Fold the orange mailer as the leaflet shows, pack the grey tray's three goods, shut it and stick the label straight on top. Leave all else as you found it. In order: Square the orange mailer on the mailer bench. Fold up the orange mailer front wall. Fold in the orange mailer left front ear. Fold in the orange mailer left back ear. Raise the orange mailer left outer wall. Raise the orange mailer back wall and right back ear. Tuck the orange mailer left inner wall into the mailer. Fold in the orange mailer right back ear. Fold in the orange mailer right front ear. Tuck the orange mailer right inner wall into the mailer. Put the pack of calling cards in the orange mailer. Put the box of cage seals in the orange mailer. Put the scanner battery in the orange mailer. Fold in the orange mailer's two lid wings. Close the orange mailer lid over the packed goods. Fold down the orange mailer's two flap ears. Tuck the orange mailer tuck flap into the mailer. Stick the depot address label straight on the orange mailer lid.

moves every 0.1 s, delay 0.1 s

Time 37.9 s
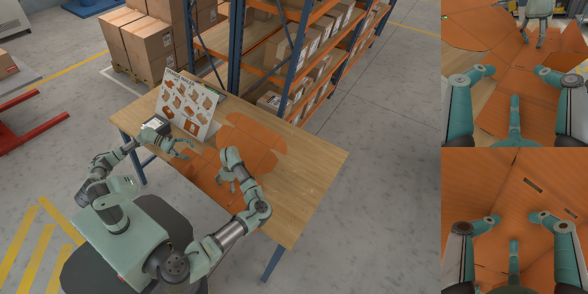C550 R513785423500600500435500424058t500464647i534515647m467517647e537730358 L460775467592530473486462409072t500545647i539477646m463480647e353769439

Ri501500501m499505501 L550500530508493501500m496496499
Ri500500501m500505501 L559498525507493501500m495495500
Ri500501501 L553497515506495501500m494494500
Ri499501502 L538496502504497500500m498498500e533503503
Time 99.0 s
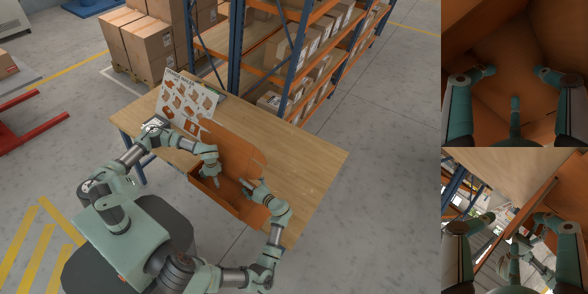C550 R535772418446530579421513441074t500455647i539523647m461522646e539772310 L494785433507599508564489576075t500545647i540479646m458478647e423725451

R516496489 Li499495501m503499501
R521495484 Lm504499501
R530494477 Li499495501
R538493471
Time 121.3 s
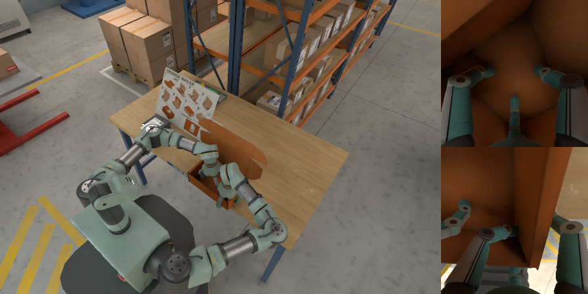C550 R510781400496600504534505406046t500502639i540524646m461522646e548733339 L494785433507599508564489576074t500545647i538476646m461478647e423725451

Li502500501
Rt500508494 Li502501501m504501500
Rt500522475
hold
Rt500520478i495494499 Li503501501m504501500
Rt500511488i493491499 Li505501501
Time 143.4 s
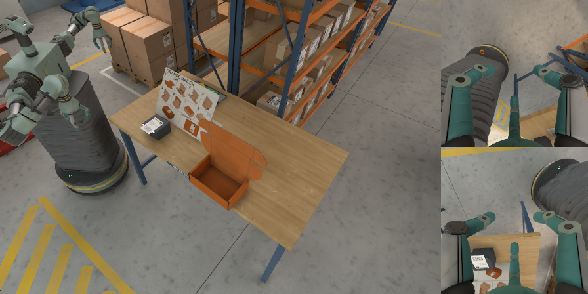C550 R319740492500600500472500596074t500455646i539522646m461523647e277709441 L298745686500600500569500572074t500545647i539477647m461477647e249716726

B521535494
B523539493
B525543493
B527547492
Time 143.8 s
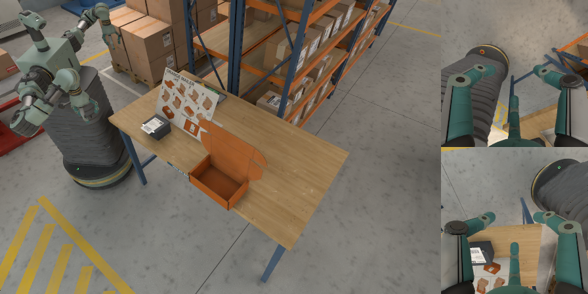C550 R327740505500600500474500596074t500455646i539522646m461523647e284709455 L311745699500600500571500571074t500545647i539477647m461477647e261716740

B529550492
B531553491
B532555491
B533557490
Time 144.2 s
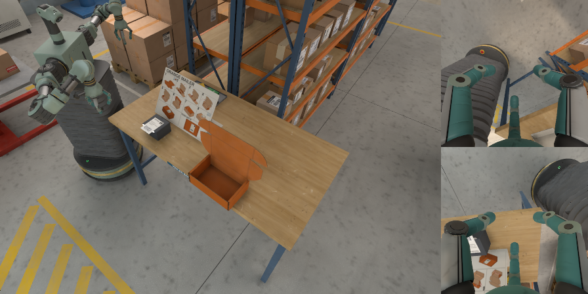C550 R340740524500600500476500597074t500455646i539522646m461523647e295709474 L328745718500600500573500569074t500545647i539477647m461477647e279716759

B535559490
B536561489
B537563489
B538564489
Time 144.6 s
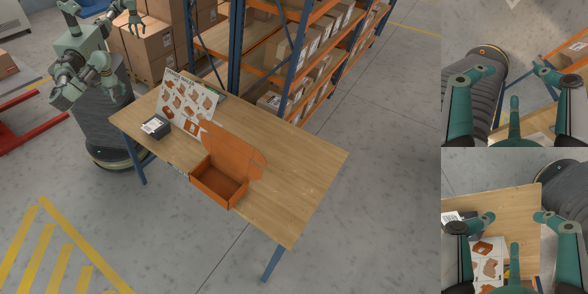C550 R355740545500600500479500598074t500455646i539522646m461523647e308709497 L349745740500600500575500567074t500545647i539477647m461477647e301716782

B538564489
B538565489
B538565489
B538565489
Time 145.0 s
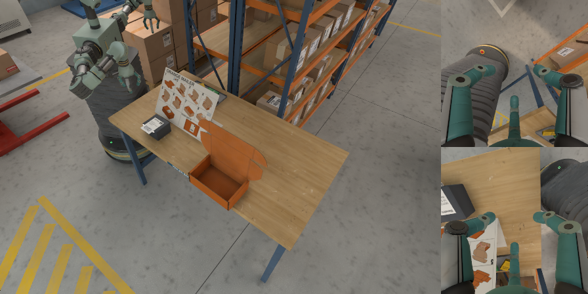C550 R372740568500600500482500598074t500455646i539522646m461523647e324709521 L373745763500600500577500564074t500545647i539477647m461477647e326716806

B538564489
B538564489
B537563489
B536561490
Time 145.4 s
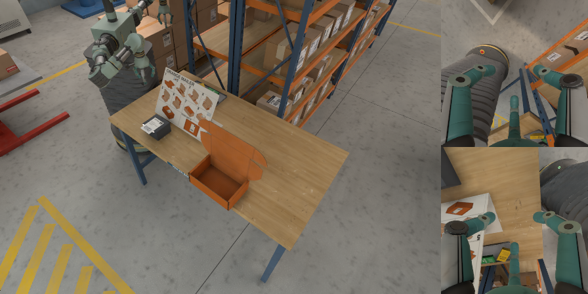C550 R390740590500600500486500599074t500455646i539522646m461523647e340709544 L397745785500600500579500561074t500545647i539477647m461477647e352716830

B535559490
B533557490
B532555490
B531552491
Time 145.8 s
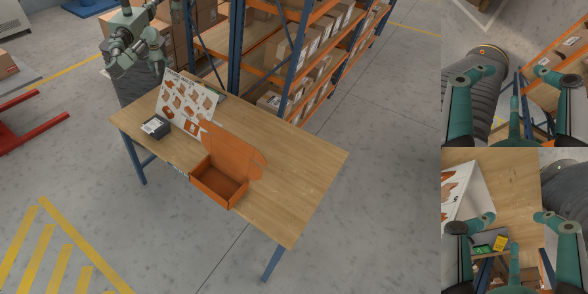C550 R407740610500600500489500599074t500455646i539522646m461523647e356709566 L420745804500600500581500559074t500545647i539477647m461477647e377716851

B529549492
B527546493
B525543493
B523539493
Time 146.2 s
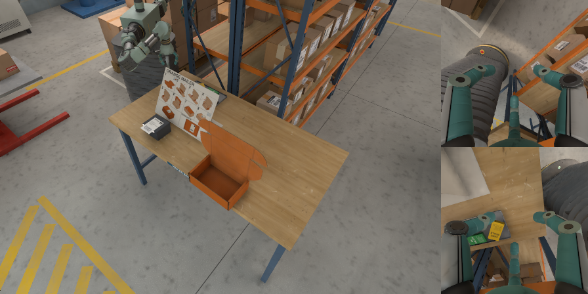C550 R420740624500600500491500600074t500455646i539522646m461523647e370709583 L437745818500600500582500557074t500545647i539477647m461477647e398716867

B521536494
B518532495
B516527495
B513523496
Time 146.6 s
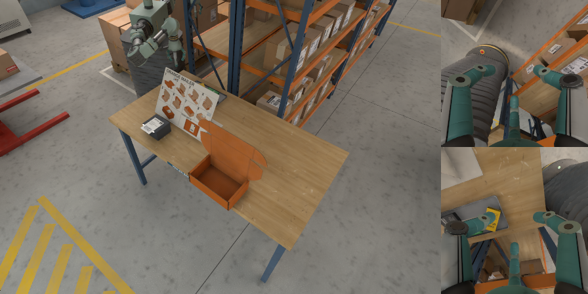C550 R432740637500600500493500600074t500455646i539522646m461523647e380709596 L453745830500600500583500556074t500545647i539477647m461477647e413716879

B511519497
B508514497
B506509498
B503505499
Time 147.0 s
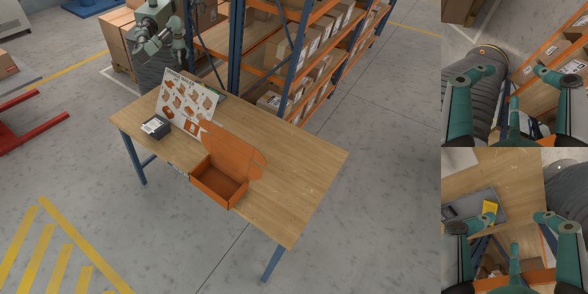C550 R437740642500600500494500600074t500455646i539522646m461523647e385709602 L461745835500600500584500555074t500545647i539477647m461477647e422716886

hold
hold
hold
hold
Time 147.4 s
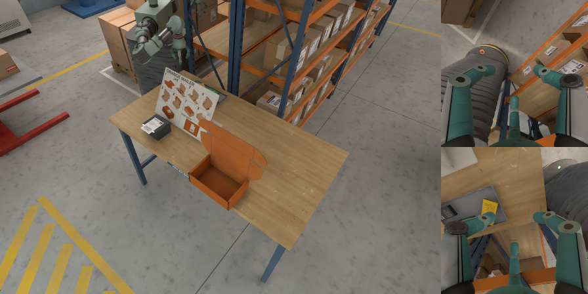C550 R437740642500600500494500600074t500455646i539522646m461523647e386709603 L461745835500600500584500555074t500545647i539477647m461477647e423716886

hold
hold
Re497494500
Re494489500
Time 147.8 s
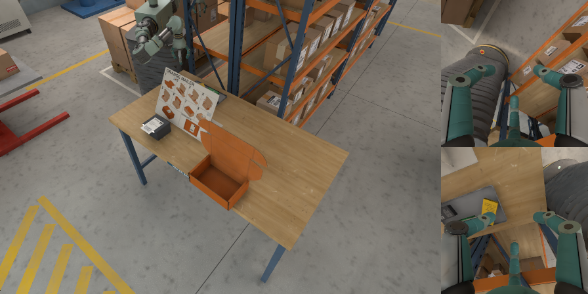C550 R438740642500600500494500600074t500455646i539522646m461523647e386709603 L461745835500600500584500555074t500545647i539477647m461477647e423716886

Re493484501
Re493485501
Re493485501
Re493486501
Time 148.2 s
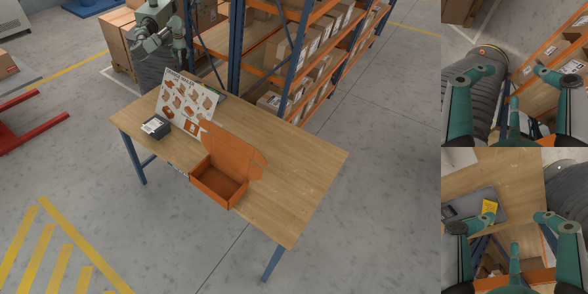C550 R438740642500600500494500600074t500455646i539522646m461523647e384704603 L461745835500600500584500555074t500545647i539477647m461477647e423716886

Re493484502
Re492483502
Re493482503
Re493482503
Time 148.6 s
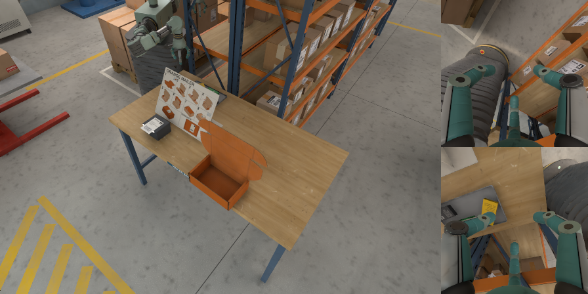C550 R438740642500600500494500600074t500455646i539522646m461523647e381698604 L461745835500600500584500555074t500545647i539477647m461477647e423716886

Re494482504
Re495483504
hold
hold
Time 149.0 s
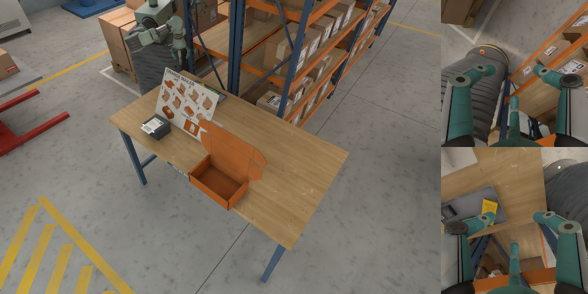C550 R438740642500600500494500600074t500455646i539522646m461523647e379692605 L461745835500600500584500555074t500545647i539477647m461477647e423716886

hold
hold
R516506492500507500500
R534514484500514500500e523497504
R547520478500519500500
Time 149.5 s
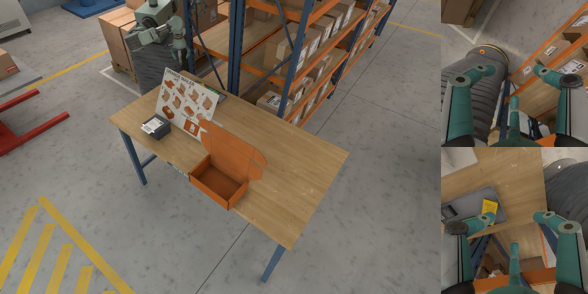C550 R439740642500600500496500600074t500455646i539522646m461523647e379691606 L461745835500600500584500555074t500545647i539477647m461477647e423715886

R549521477500519500500
R549521477500519499500
R548520477499519499500
R548520478499520499500
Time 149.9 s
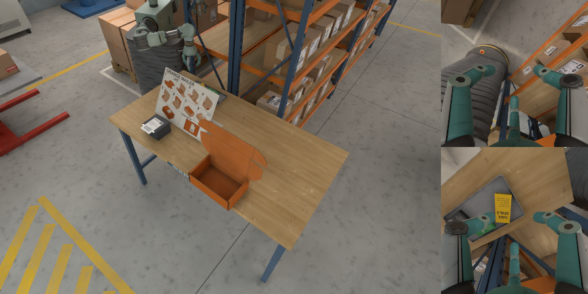C550 R457748633499600501520500598074t500455646i539522646m461523647e391691608 L461745835500600500584500555074t500545647i539477647m461477647e423716886

R548520478499520499500
R548520478500520499500
R548520477500519499500
R548520477500519499500
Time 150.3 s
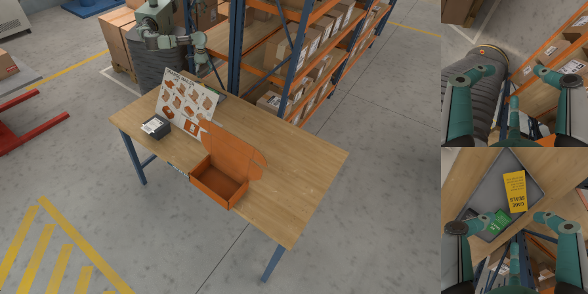C550 R475756625500600500544500590074t500455646i539522646m461523647e406694611 L461745835500600500584500555074t500545647i539477647m461477647e423716886

R545519479500518500500
R530512486499513499500
R514505494499506499500
hold
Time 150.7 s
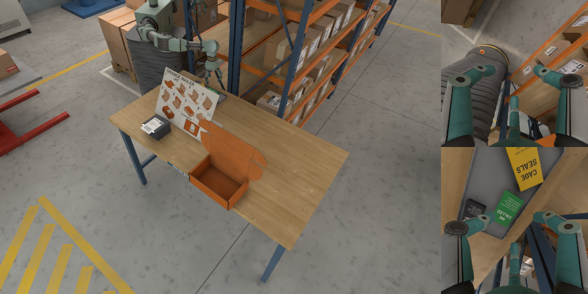C550 R491763617499600500563500578074t500455646i539522646m461523647e421699618 L461745835500600500584500555074t500545647i539477647m461477647e423716886

R498498500
hold
hold
hold
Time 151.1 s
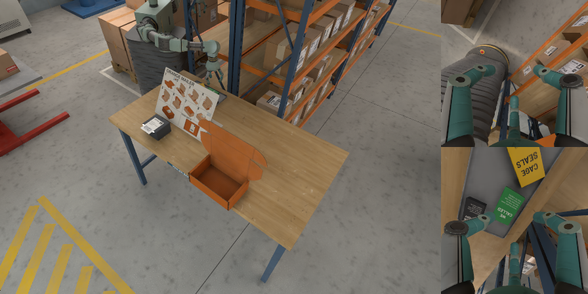C550 R492763616500600500564500577074t500455646i539522646m461523647e421699618 L461745835500600500584500555074t500545647i539477647m461477647e423716887

R500499500
R500499499
hold
hold
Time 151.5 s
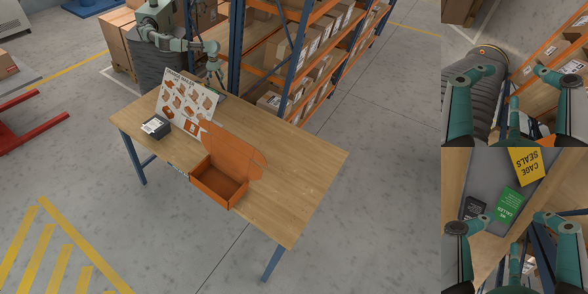C550 R492763616500600500563500577074t500455646i539522646m461523647e422699618 L461745835500600500584500555074t500545647i539477647m461477647e423716887

hold
Rt500490500i495498500m505497500
hold
Rt500490500
Rt500492500
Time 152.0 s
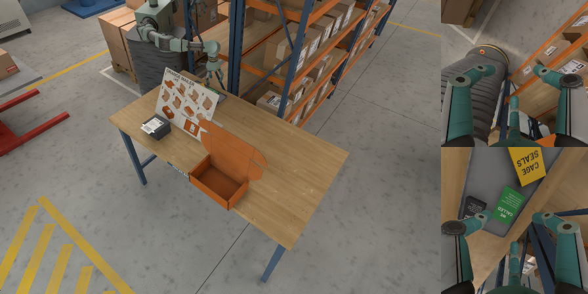C550 R492763616500600500563500577075t500447647i536521646m464521647e422699618 L461745835500600500584500555074t500545647i539477647m461477647e423716886

R499499500t500493500
Rt500494500
Rt500495500
Rt500496500
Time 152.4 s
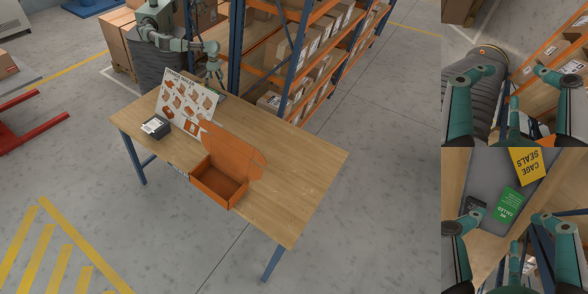C550 R492763616500600500563500577078t500439647i534520646m466520647e422699618 L461745835500600500584500555074t500545647i539477647m461477647e423716886

Rt500496500
Rt500497500
hold
hold
R499520500
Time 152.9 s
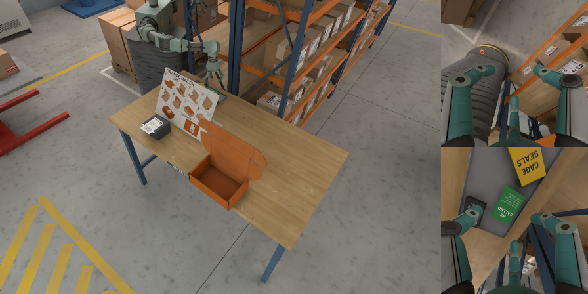C550 R492763616500600500563500577082t500433647i534520646m466520647e422699618 L461745835500600500584500555074t500545647i539477647m461477647e423716886

R499541500
R498550500
R499541500
R499526500
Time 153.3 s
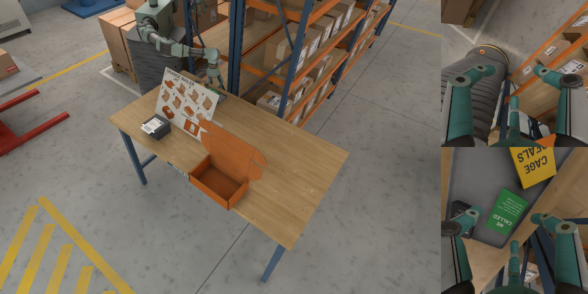C550 R492777616500600500563500577082t500433647i534520646m466520647e423706618 L461745835500600500584500555074t500545647i539477647m461477647e423716886

R498513499
R496504496
R493501494
R492502492
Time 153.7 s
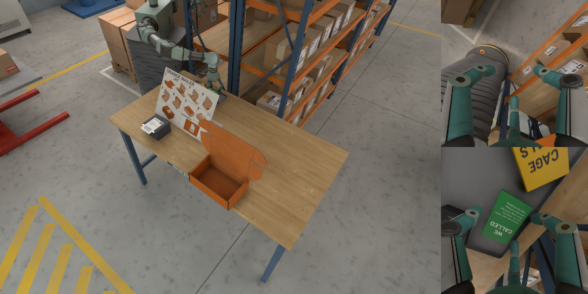C550 R492782616500600500563500577082t500433647i534520646m466520647e423710617 L461745835500600500584500555074t500545647i539477647m461477647e423716887

R493503493
R495504495
R498504498
R499503500
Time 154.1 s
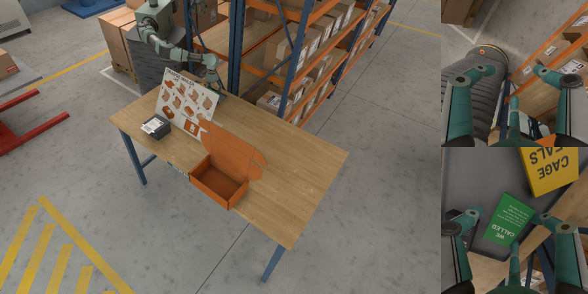C550 R490784613500600500563500577082t500433647i534520646m466520647e421711616 L461745835500600500584500555074t500545647i539477647m461477647e423716886

hold
R499499500
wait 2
Rt500513500i496497500m505497500
hold
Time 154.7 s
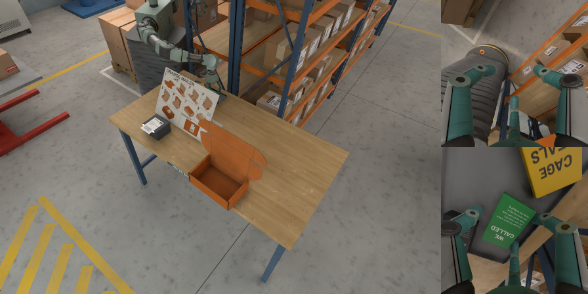C550 R490785613500600500563500577081t500433647i534520646m466520647e421711616 L461745835500600500584500555074t500545647i539477647m461477647e423716886

Rt500511500i496497500m505497500
Rt500506500i496498500m505497500
Rt500505500i496498500m505497500
Rt500500499i496498500m502499500
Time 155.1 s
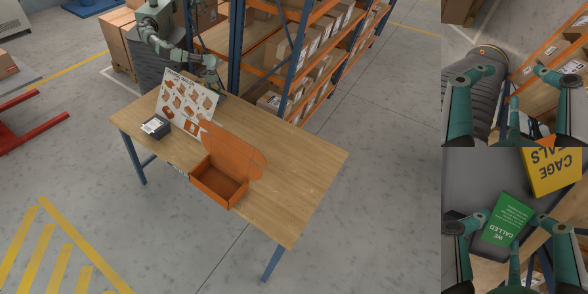C550 R490785613500600500563500577065t500446647i530517646m472517647e421711616 L461745835500600500584500555074t500545647i539477647m461477647e423716886

Rt500499500i496497500m500500499
Ri496497500
Ri496497500m499500500
Ri496497500
Ri495497500
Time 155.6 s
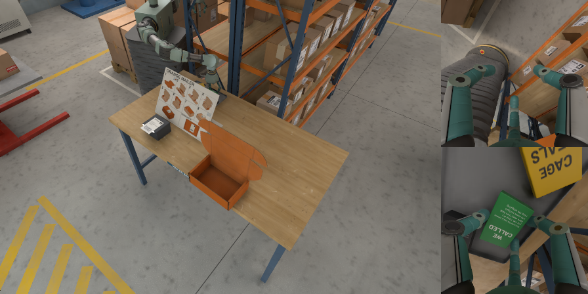C550 R490785613500600500563500577062t500445647i525515647m473516646e421711616 L461745835500600500584500555074t500545647i539477647m461477647e423716886

Ri495496500
Rt500501500i495496500
Ri494495499
Rt500501500i494495499
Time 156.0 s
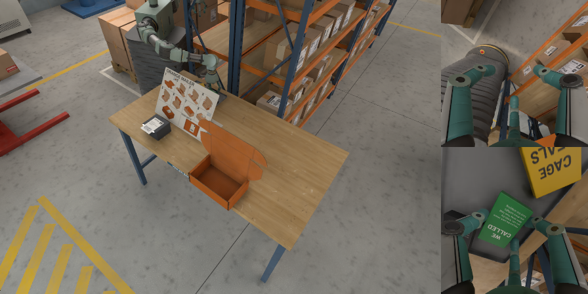C550 R490785613500600500563500577061t500444647i522514648m472516647e421711616 L461745835500600500584500555074t500545647i539477647m461477647e423716886

Ri493495499
Rt500501500i494495499
Ri494494499
Ri493494499
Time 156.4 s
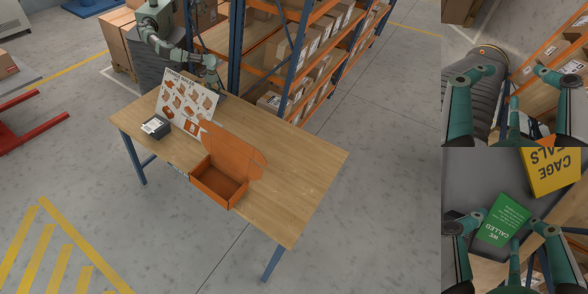C550 R490785613500600500563500577059t500442647i518513648m472516647e421711616 L461745835500600500584500555074t500545647i539477647m461477647e423716886

hold
Ri493493498
Ri492493498
hold
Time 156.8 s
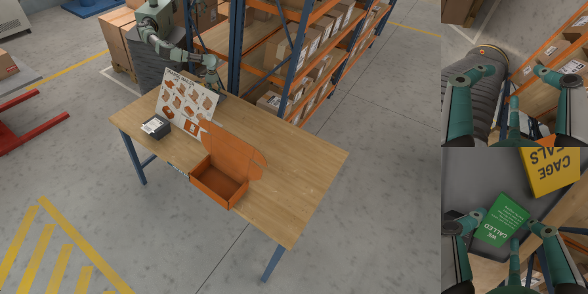C550 R490784613500600500563500577058t500440646i514511649m472516647e421711616 L461745835500600500584500555074t500545647i539477647m461477647e423716886

Ri493493498
Ri492492498
hold
hold
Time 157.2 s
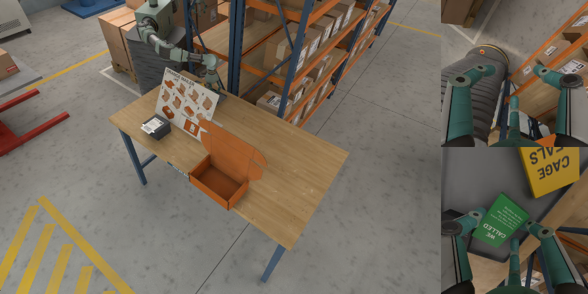C550 R490784614500600500563500577057t500439646i511510649m472516647e421711616 L461745836500600500584500555074t500545647i539477647m461477647e423716886

Rt500509500i492491494m506496498
Rt500514500i488489491m511494496
Rt500516500i486487489m513492495
hold
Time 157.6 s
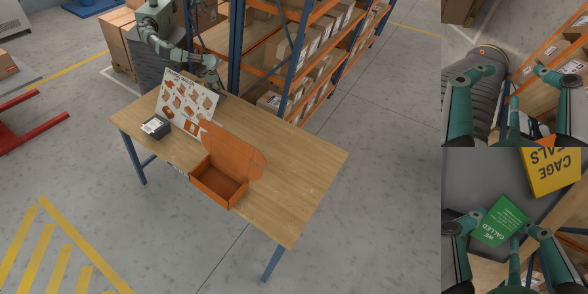C550 R490785613500600500563500577048t500441646i505511647m479512644e421711616 L461745835500600500584500555074t500545647i539477647m461477647e423716886

Ri491486492m504498499
hold
hold
R499493500
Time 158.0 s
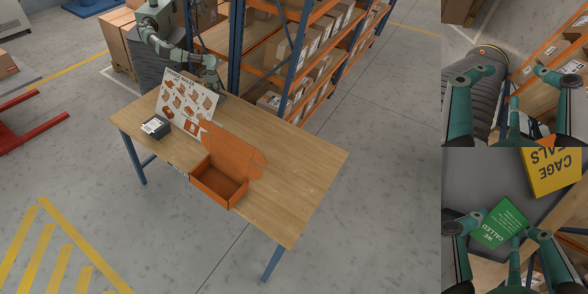C550 R490785613500600500563500577043t500442646i501512645m485509642e421711616 L461745835500600500584500555074t500545647i539477647m461477647e423716886

R499485500
R499470500e500482502
R498460500e500475503
R499466501e501481503
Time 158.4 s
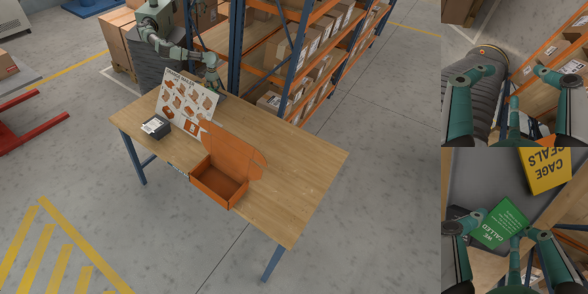C550 R490778613500600500563500577043t500442646i501512645m485509643e420709616 L461745835500600500584500555074t500545647i539477647m461477647e423716886

hold
hold
hold
hold
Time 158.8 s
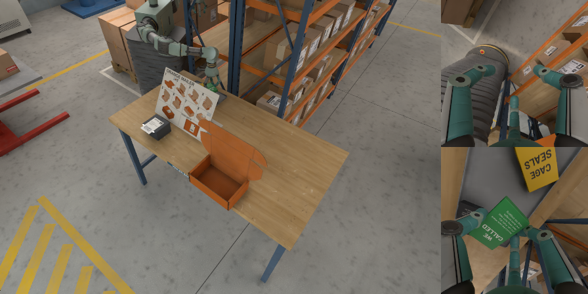C550 R490772613500600500563500577043t500442646i501512645m485509643e420704616 L461745835500600500584500555074t500545647i539477647m461477647e423715887

hold
R498498500
R498498500
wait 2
R488482507
R476467515500499500500
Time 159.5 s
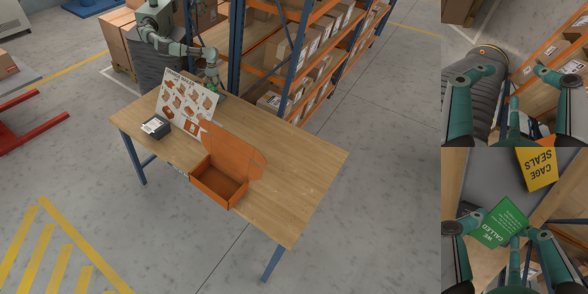C550 R490772613500600500563500577043t500442646i501512645m485509643e420704616 L461745835500600500584500555074t500545647i539477647m461477647e423715887

R463461522500492500500
R454469524500485500500
R450478525500480500500
R449484525500479501500
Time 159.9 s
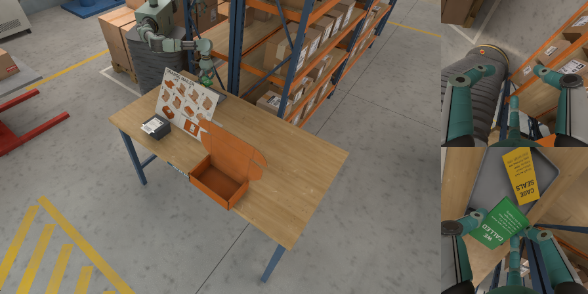C550 R479761620500600499557500582043t500442646i501512645m485509643e409697612 L461745835500600500584500555074t500545647i539477647m461477647e423715887

R449486525500479501500
R448486526501478501500
R448486526501478501500
R448486526501478501500e467497494
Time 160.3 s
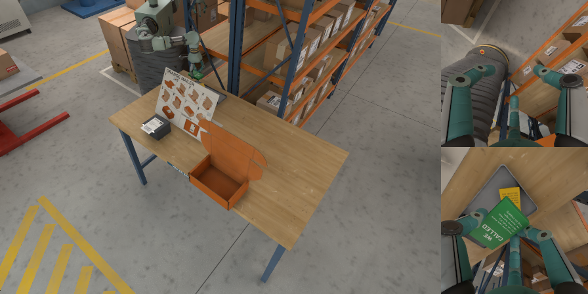C550 R460756630501600499532500595043t500442646i501512645m485509643e394695607 L461745835500600500584500555074t500545647i539477647m461477647e423715886

R448486526500478500500e467498495
R448486526500479500500e468500496
R448486526500479501500e470502496
R451487524500480501500e474503497
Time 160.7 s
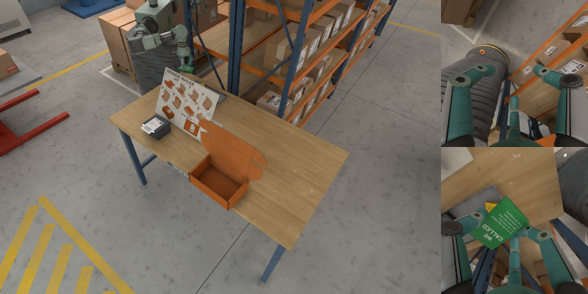C550 R444751639501600499508500600043t500442646i501512645m485509643e380695605 L461745835500600500584500555074t500545647i539477647m461477647e423716886

R467490516500486501500
R484495507
R496498501501498501500
hold
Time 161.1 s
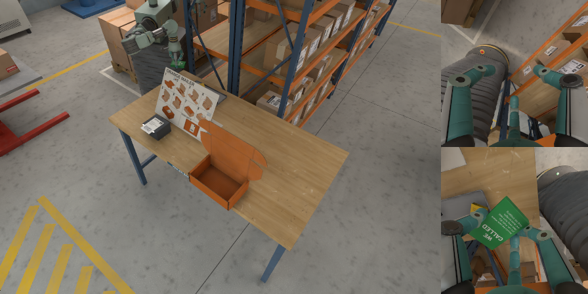C550 R428747647501600499486501599043t500442646i501512645m485509643e373696604 L461745835500600500584500555074t500545647i539477647m461477647e423715886

hold
hold
B499496499
B498490497
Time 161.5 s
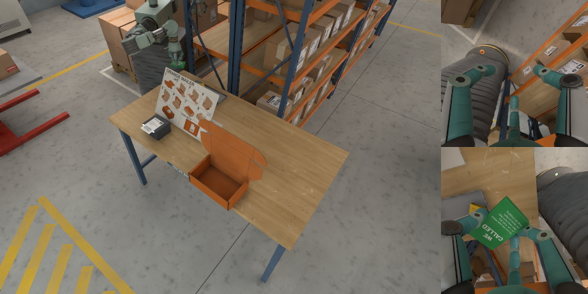C550 R429748646500600500486500599043t500442646i501512645m485509643e373696604 L461745835500600500584500555074t500545647i539477647m461477647e423716886

B496483495
R498500497 B494476492
B493469490
B491463488
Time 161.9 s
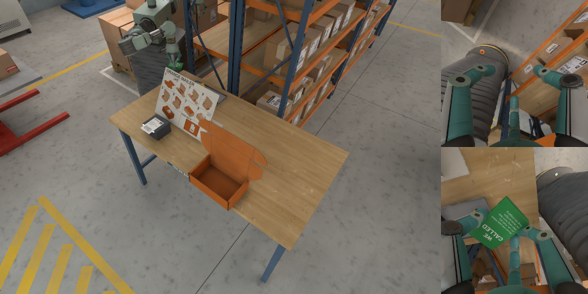C550 R424747640500600500487500599043t500442646i501512645m485509643e367696598 L459745829500600500584501554074t500545647i539477647m461477647e422715880

B490458487
B489452485
B487447484
B486442482
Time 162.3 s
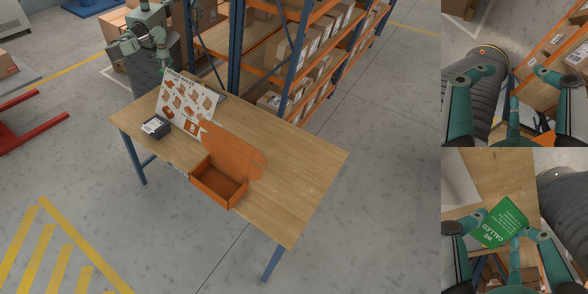C550 R412747625500600500491500600043t500442646i501512645m485509643e352696583 L454745812500600500586500551074t500545647i539477647m461477647e418716862

B485438480
B484435479
B483433479
B483431478
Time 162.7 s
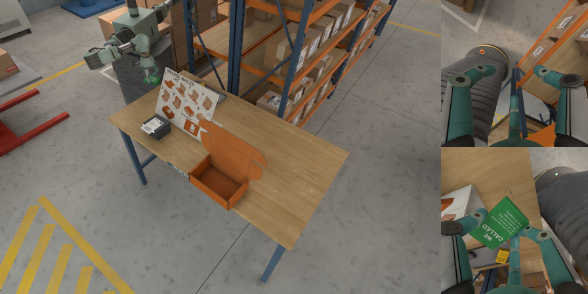C550 R389748598500600500497500600043t500442646i501512645m485509643e329696562 L442745782500600500589500545074t500545647i539477647m461477647e410716837

B483430478
B482429478
B482429478
B483430477
